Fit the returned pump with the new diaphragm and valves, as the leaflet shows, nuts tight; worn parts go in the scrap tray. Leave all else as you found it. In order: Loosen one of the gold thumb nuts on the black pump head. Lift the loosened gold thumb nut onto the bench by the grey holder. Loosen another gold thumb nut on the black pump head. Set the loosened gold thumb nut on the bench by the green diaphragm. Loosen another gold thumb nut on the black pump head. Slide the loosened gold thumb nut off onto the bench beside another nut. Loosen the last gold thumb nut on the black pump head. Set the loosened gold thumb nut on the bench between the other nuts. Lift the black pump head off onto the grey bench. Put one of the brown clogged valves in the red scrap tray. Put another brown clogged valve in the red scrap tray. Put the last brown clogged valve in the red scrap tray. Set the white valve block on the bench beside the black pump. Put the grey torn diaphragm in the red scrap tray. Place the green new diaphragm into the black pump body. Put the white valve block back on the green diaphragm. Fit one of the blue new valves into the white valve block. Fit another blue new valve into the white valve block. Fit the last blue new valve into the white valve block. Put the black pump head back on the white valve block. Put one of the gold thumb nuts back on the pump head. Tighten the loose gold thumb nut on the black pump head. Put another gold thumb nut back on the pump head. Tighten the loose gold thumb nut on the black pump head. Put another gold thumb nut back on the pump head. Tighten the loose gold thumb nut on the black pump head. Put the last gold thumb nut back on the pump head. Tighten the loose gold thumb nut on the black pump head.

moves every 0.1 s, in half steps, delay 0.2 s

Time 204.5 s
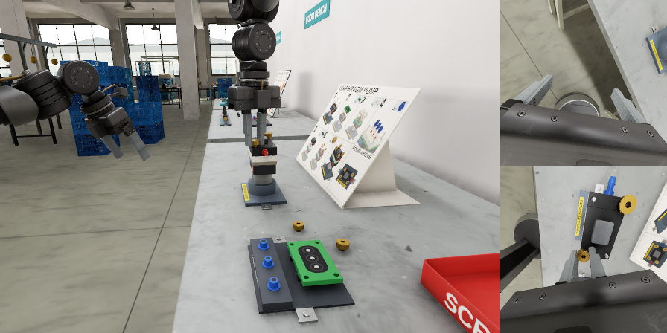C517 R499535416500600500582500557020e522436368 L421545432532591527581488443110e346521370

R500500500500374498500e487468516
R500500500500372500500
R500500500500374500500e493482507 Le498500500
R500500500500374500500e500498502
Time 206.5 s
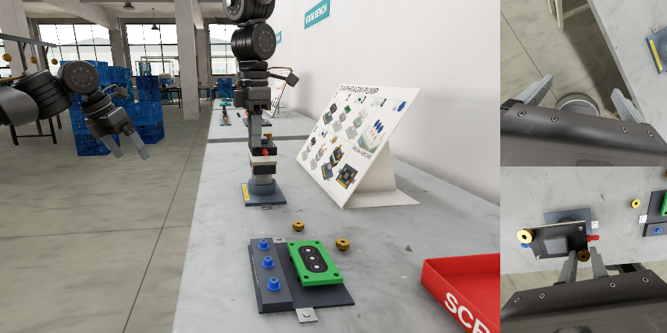C517 R499535416500600500526500403027e517424373 L421545432532591527581488443110e346521370

R500498500500550500500
R500498500500596500500
R500500500500622500500
R500502500500628500500
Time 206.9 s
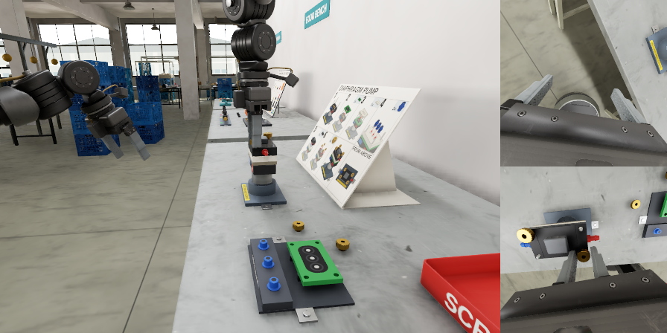C517 R499535416500600500516500401026e518425372 L421545432532591527581488443110e347521370

R500502500500628500500
R500500498500628500500
R500500500500626500500
R500500500500626500500
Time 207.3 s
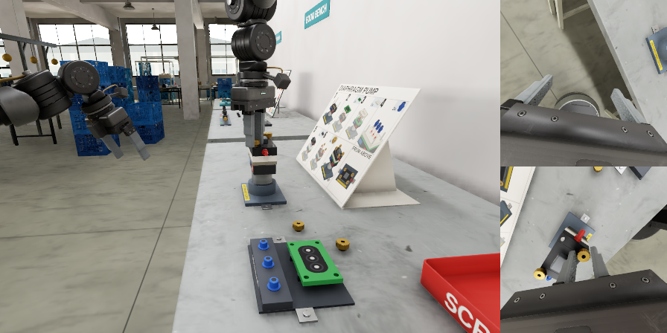C517 R499535416500600500434500425026e521431369 L421545432532591527581488443110e347521370

R500500500500626500500
R500500500500628500500
R500500500500628500500
R500500500500626500500e501514496
